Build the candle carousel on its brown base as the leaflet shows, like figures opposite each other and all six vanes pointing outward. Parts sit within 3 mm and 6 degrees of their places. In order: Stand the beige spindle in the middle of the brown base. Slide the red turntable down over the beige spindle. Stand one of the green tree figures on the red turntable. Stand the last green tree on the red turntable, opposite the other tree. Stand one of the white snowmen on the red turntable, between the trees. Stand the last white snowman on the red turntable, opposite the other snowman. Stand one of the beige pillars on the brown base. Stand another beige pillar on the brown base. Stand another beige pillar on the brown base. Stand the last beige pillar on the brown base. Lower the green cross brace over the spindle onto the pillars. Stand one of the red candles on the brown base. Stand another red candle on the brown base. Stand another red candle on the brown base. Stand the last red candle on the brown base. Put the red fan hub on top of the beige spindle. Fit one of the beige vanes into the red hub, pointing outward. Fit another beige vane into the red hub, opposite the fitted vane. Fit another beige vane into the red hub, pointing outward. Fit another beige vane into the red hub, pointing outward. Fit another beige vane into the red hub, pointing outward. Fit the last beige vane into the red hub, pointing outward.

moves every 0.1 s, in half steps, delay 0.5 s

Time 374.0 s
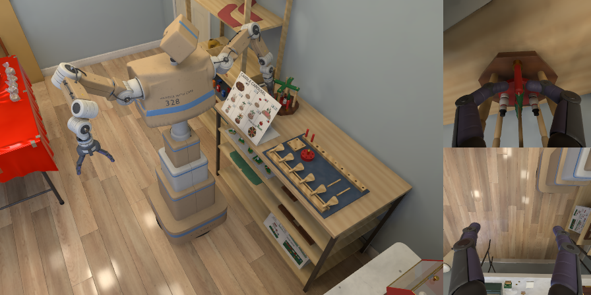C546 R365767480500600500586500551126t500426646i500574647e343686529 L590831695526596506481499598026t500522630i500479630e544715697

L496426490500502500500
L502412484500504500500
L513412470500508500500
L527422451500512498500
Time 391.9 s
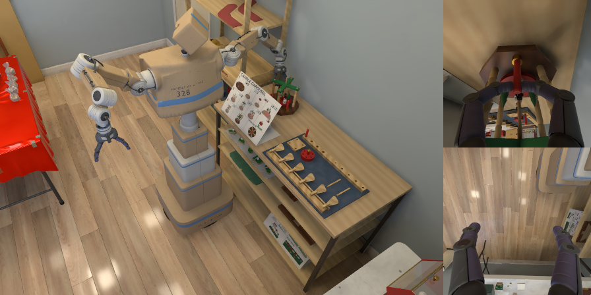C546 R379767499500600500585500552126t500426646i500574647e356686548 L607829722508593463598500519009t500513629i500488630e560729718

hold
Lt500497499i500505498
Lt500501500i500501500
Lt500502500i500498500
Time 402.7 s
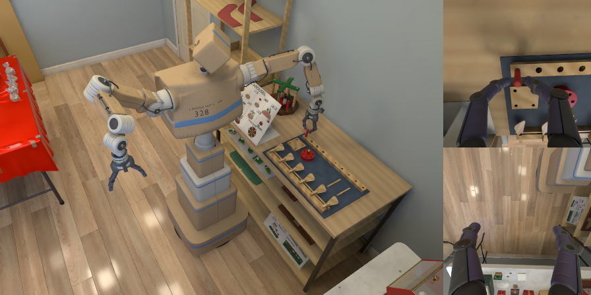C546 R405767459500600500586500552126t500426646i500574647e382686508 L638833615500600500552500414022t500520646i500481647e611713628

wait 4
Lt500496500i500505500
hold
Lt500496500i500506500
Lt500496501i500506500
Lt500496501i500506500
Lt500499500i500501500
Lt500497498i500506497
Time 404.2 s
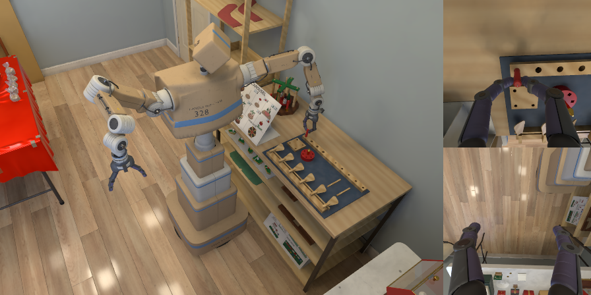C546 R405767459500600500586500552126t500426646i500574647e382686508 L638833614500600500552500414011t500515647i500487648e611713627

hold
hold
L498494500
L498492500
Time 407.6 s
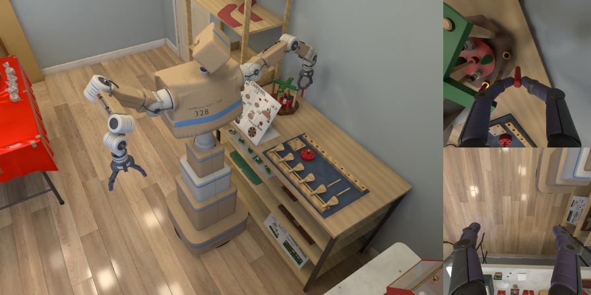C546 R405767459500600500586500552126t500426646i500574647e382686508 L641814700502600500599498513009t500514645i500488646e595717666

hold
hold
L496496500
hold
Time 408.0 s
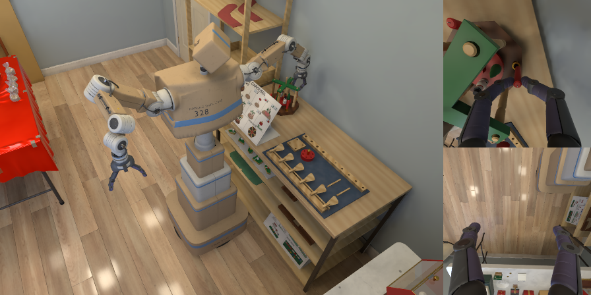C546 R405767459500600500586500552126t500426646i500574647e382686508 L635821704502600500598498519009t500514645i500488646e593720670

hold
hold
hold
L498500502498500504500
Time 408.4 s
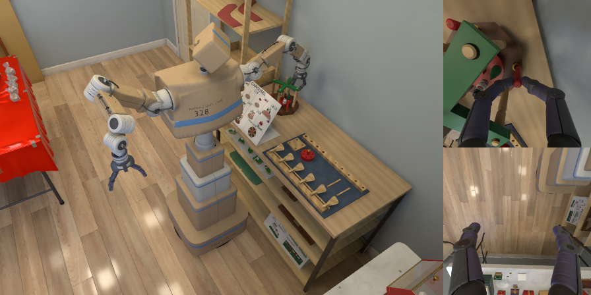C546 R405767459500600500586500552126t500426646i500574647e382686508 L635821704502600501598498519009t500514645i500488646e593720669

L498502502496500508500
hold
L498500500
hold
hold
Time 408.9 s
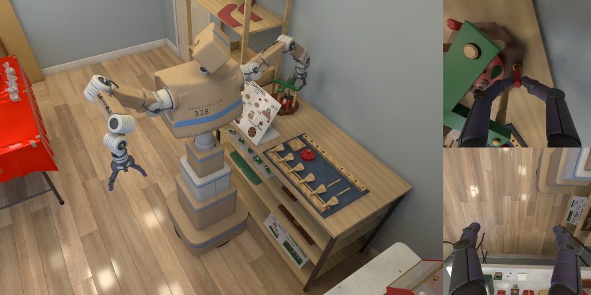C546 R405767459500600500586500552126t500426646i500574647e382686508 L634821704502600501598498519009t500514645i500488646e593720669

hold
hold
L498498502
hold
L498500500
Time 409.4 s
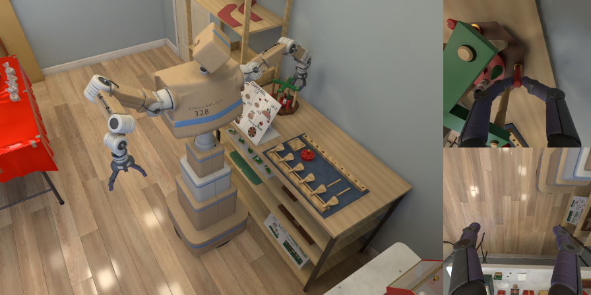C546 R405767459500600500586500552126t500426646i500574647e382686508 L634822705499600499598502519009t500514645i500488646e594723669

L498500500
L498500500
L498500500
hold
L498500500
L496500500
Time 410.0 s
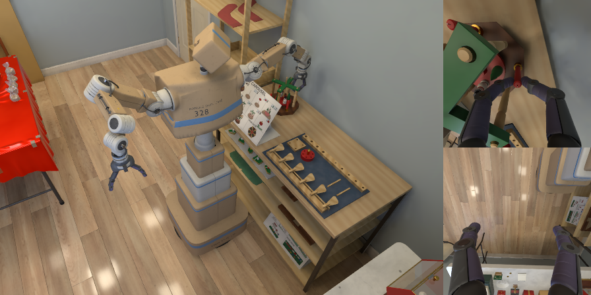C546 R405767459500600500586500552126t500426646i500574647e382686508 L634822705499600499598502519009t500514645i500488646e594723669

L496500500
L498500502
L498502502
L498504500
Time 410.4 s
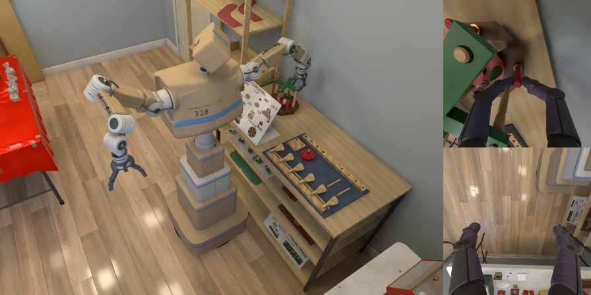C546 R405767459500600500586500552126t500426646i500574647e382686508 L634823705499600499598502519009t500514645i500488646e594724669

L498506500
L498508500
L498508500
L498508500
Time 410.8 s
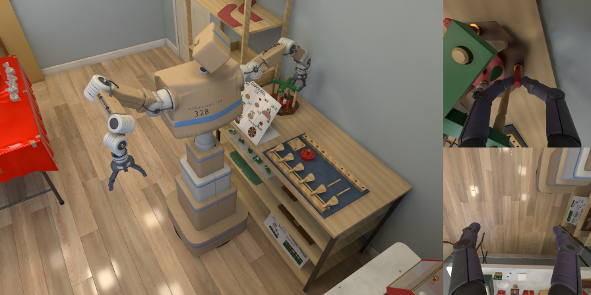C546 R405767459500600500586500552126t500426646i500574647e382686508 L634824705499600499598502519009t500514645i500488646e594724669

L498506500
hold
hold
hold
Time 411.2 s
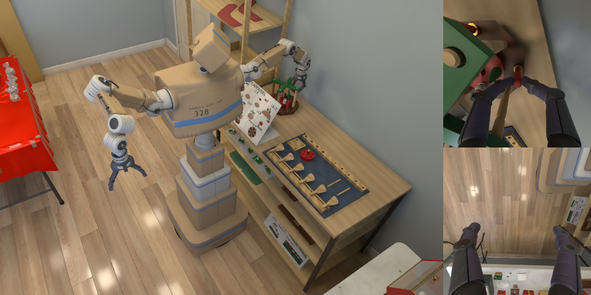C546 R405767459500600500586500552126t500426646i500574647e382686508 L634826705499600499598502519009t500514645i500488646e595726669

Lt500496499i500507498
Lt500499500i500501500
Lt500502500i500498500
Lt500504500i500496500
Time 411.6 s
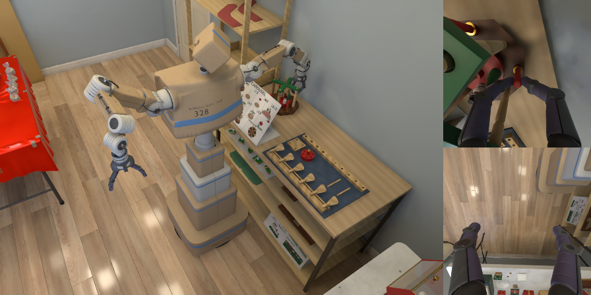C546 R405767459500600500586500552126t500426646i500574647e382686508 L634827705499600499598502519009t500514645i500488646e595727669

Lt500507500i500492500
Lt500507500i500492500
Lt500503500
Li500498500
L498494500
L498490502
L498480502
L498468502
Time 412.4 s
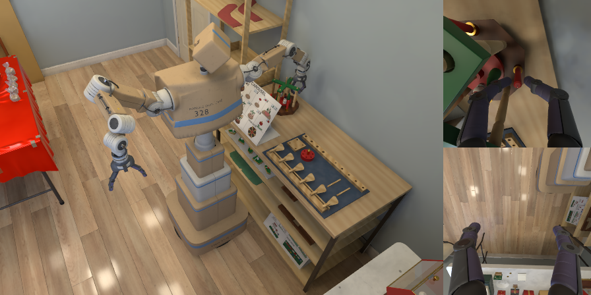C546 R405767459500600500586500552126t500426646i500574647e382686508 L634827705499600499598502519023t500521646i500481647e595727669

L498454500
L498440498
L496424492498498500500
L496406484
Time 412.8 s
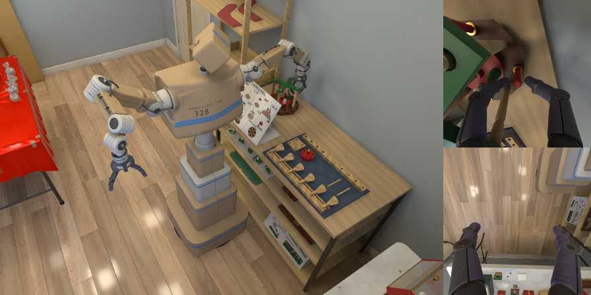C546 R405767459500600500586500552126t500426646i500574647e382686508 L634827705499600499598502519026t500522646i500479647e595727669

L496404470498496500500
L495414450496492500500
L495440424492488500500
L495472404490486498500
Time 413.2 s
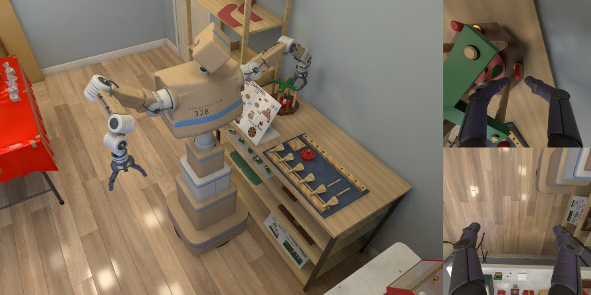C546 R405767459500600500586500552126t500426646i500574647e382686508 L635819705499600500598501519026t500522646i500479647e594720669

L495504392490486498500
L493526384490484498500
L493536384490484498500
L495538384490484496500
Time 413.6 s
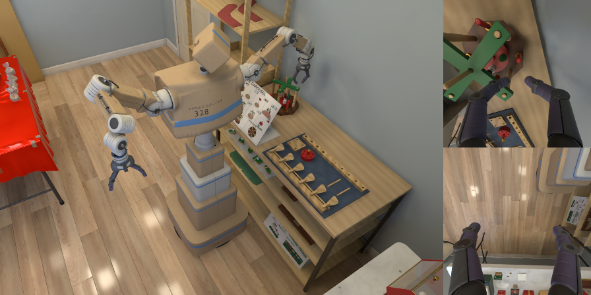C546 R405767459500600500586500552126t500426646i500574647e382686508 L634801699499600499598501522026t500522646i500479647e591704665

L495538384490484496500
L493536382490484496500
L493534384490484494500
L493532378490482494500
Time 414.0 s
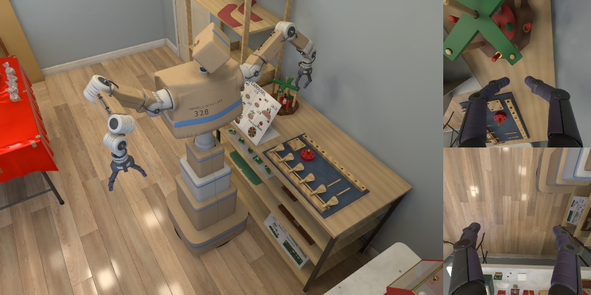C546 R405767459500600500586500552126t500426646i500574647e382686508 L634800677501600493595501532026t500522646i500479647e588696662

L495528380492482494500
L495526380492482494500
L493526380492484494500
L493526380492484494500
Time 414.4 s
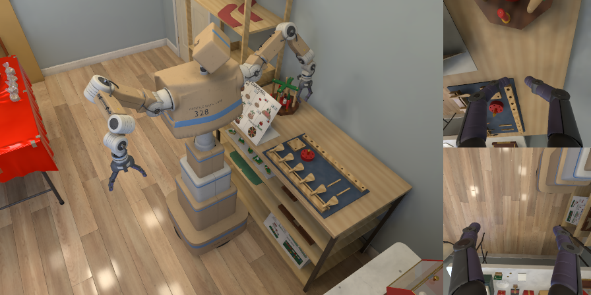C546 R405767459500600500586500552126t500426646i500574647e382686508 L633809653505599487591501542026t500522646i500479647e589697662

L493526382492484494500
L493528378490484494500
L493528384492484492500
L495530390494484492500
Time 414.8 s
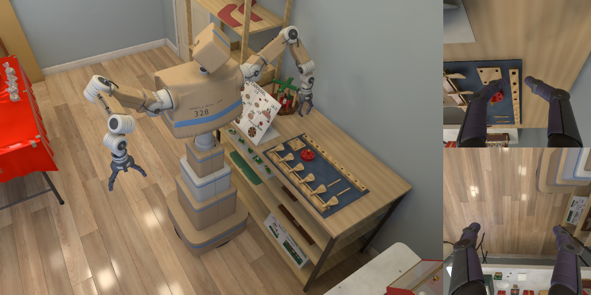C546 R405767459500600500586500552126t500426646i500574647e382686508 L632815628511598483585500553026t500522646i500479647e594704660

L495528402494486494500
L495524420494488494500
L495518444
L496512470498496496500
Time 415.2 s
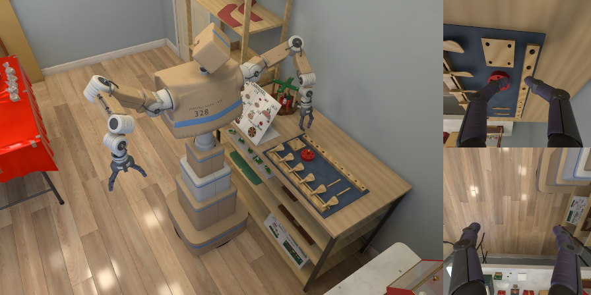C546 R405767459500600500586500552126t500426646i500574647e382686508 L631821602516596479578501563026t500522646i500479647e603718656

L498504488
L498502496
hold
hold
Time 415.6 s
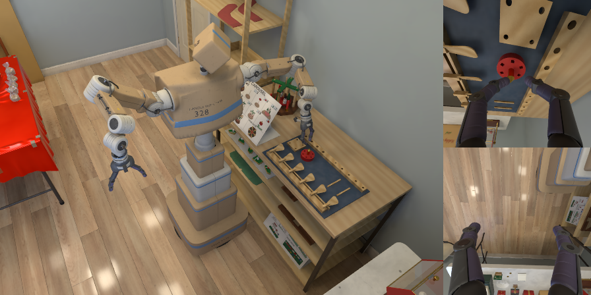C546 R405767459500600500586500552126t500426646i500574647e382686508 L631828582522595477571501570026t500522646i500479647e608743649

L500498500500498500500
hold
hold
L498496502
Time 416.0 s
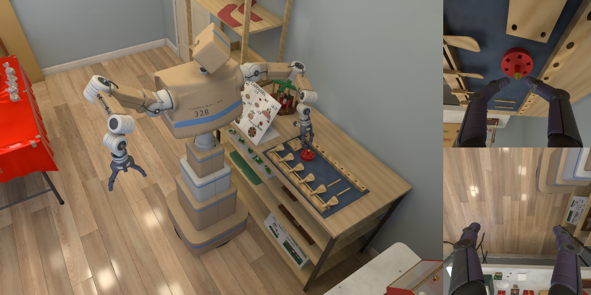C546 R405767459500600500586500552126t500426646i500574647e382686508 L630830577524594476570500572026t500522646i500479647e608749645

hold
hold
hold
L500504502t500503500i500497500
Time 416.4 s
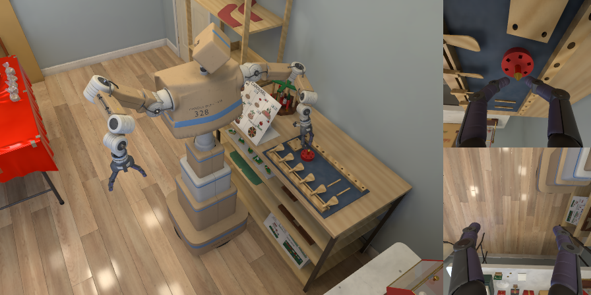C546 R405768459500600500586500552126t500426646i500574647e382686508 L631830577524594477569500572026t500522646i500479647e608749645

L502512500
L504522498
L506530496
L508532496
L506528496
L504520496
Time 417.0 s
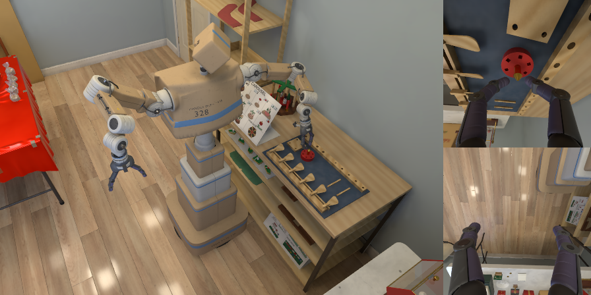C546 R405767459500600500586500552126t500426646i500574647e382686508 L631830577524594477569500572028t500523646i500478647e608749645

L502512498
hold
L500500500
hold
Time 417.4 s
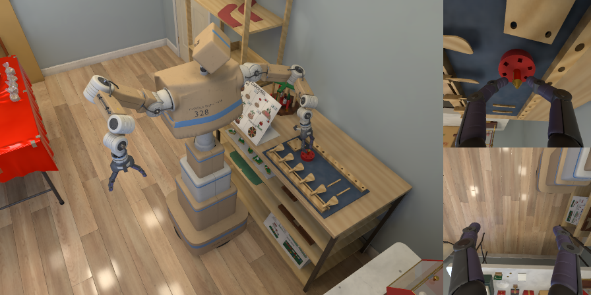C546 R405767459500600500586500552126t500426646i500574647e382686508 L632837576524594477569500572031t500524646i500476647e608753644

hold
hold
hold
hold
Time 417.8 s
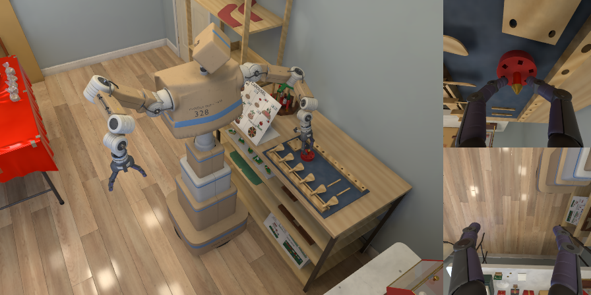C546 R405767459500600500586500552126t500426646i500574647e382686508 L633840575524594477569500572031t500524646i500476647e608756643

L500498500
hold
hold
L498496502
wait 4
L498498502
hold
hold
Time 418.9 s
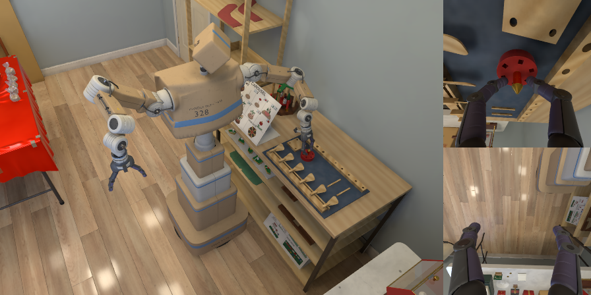C546 R405767459500600500586500552126t500426646i500574647e382686508 L633840575524594477569500572031t500524646i500476647e608756642

hold
Lt500496500i500505500
hold
Lt500496500i500505500
Lt500496501i500505500
Lt500496501i500505500
Lt500495500i500505500
Lt500494500i500505500
Lt500494500i500506500
Lt500498499i500504499
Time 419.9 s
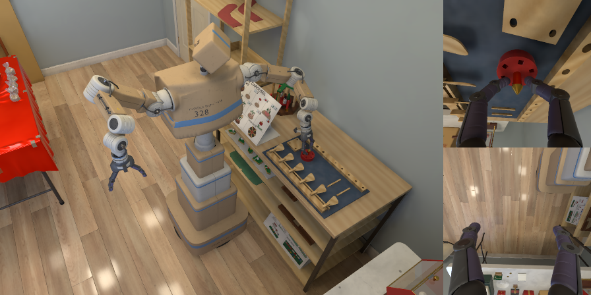C546 R405767459500600500586500552126t500426646i500574647e382686508 L633840575524594477569500572023t500521646i500481647e608756642

Lt500494496i500511495
Lt500489495i500517492
Lt500487494i500518491
Li500517492
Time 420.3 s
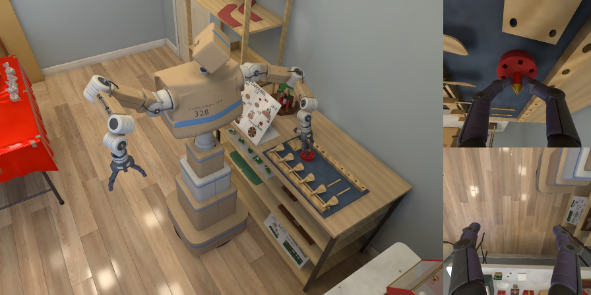C546 R405767459500600500586500552126t500426646i500574647e382686508 L633840575524594477569500572014t500516646i500485647e608756642

hold
Lt500488495
hold
hold
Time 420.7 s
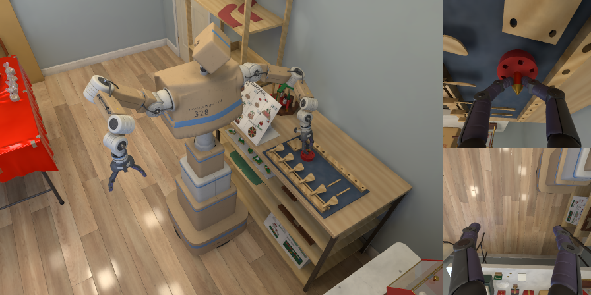C546 R405768459500600500586500552126t500426646i500574647e382686508 L633840575524594477569500572011t500515646i500487647e608756642

L498492502
L498488502
L500480502
L500472504
L500462518500490500500
L498452536500478500500
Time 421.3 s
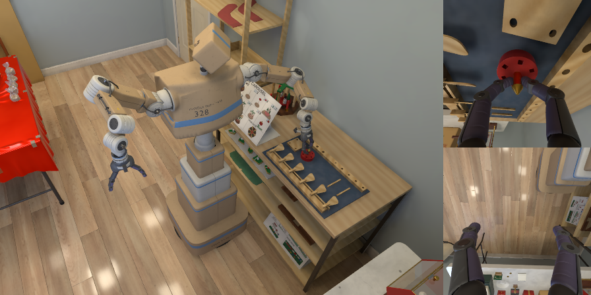C546 R405767459500600500586500552126t500426646i500574647e382686508 L633840575524594477569500572010t500514646i500487646e608756642

L503442562500464500500
L505434582500450500500
L507432600500440500500
L509432608500434500500
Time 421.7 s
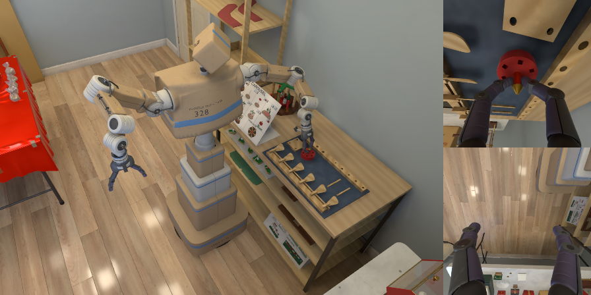C546 R405767459500600500586500552126t500426646i500574647e382686508 L633836575525594476569500572010t500514646i500487646e608754643

L511434612500432502500
L513436614500430502500
L515436616500428502500
L517440616502428500500
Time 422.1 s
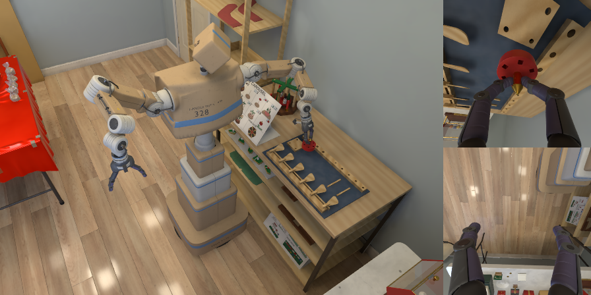C546 R405767459500600500586500552126t500426646i500574647e382686508 L634826587530594483550500586010t500514646i500487646e608742649

L519442618502430500500
L521444620500430500500
L519446618500428500500
L519448618500428500500
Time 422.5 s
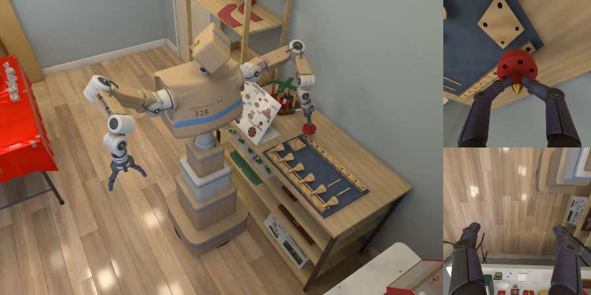C546 R405767459500600500586500552126t500426646i500574647e382686508 L636813609534594498506500600010t500514646i500487646e604719655

L517450620500428500500
L513454616500430500500
L505456618502428500500
L497458616502428500500
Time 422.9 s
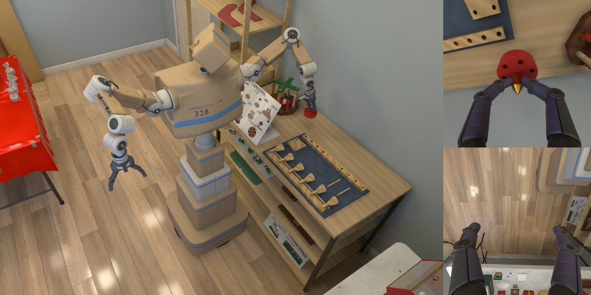C546 R405767459500600500586500552126t500426646i500574647e382686508 L641801633531594514457500590010t500514646i500487646e595704660

L479460612500428500500e496488496
L461464604500430500500e490486498
L439466599502434500500e478482506
L421472587502440500500e468476512
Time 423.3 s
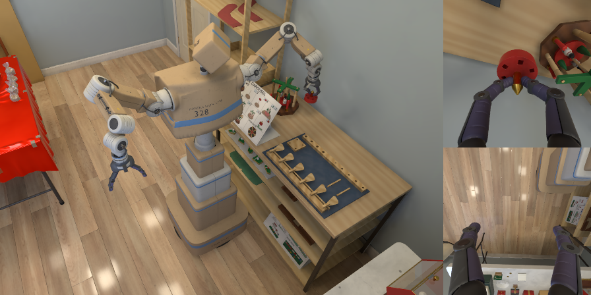C546 R405767459500600500586500552126t500426646i500574647e382686508 L644792657520594527418501558010t500514646i500487646e590699662

L409478571500448498500e454474523
L405482557500454500500
L416490539500466500500
L430494529500476500500
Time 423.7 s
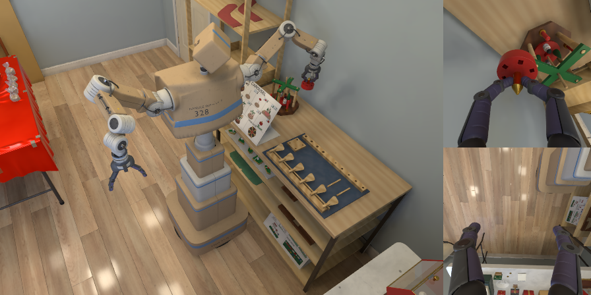C546 R405767459500600500586500552126t500426646i500574647e382686508 L640784680504594533400500510010t500514646i500487646e588697662

L456496517500486500500
L476496508500492502500
L490498502
L494498502
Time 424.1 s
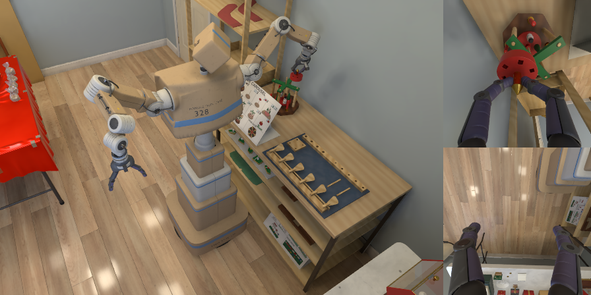C546 R405767459500600500586500552126t500426646i500574647e382686508 L623780695492594532404501472010t500514646i500487646e579693667

hold
hold
hold
hold
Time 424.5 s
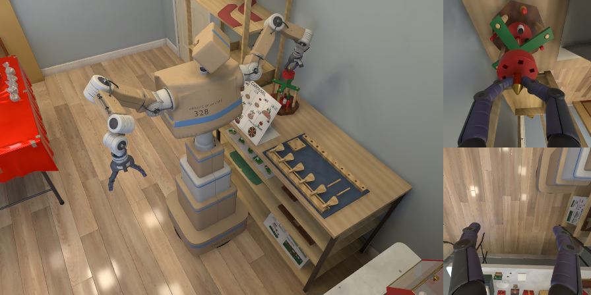C546 R405767459500600500586500552126t500426646i500574647e382686508 L613780699488594531408501460010t500514646i500487646e573691670

hold
hold
hold
L496502502
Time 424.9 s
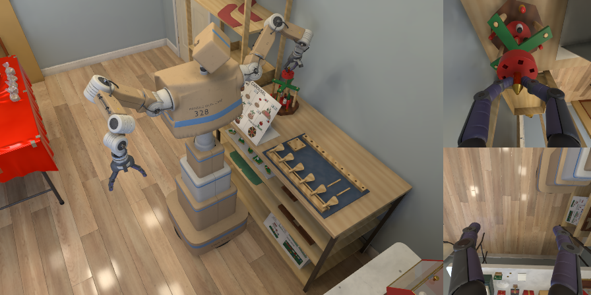C546 R405767459500600500586500552126t500426646i500574647e382686508 L612780700487594531409501460010t500514646i500487646e573691670

L496506502
L498504502
hold
hold
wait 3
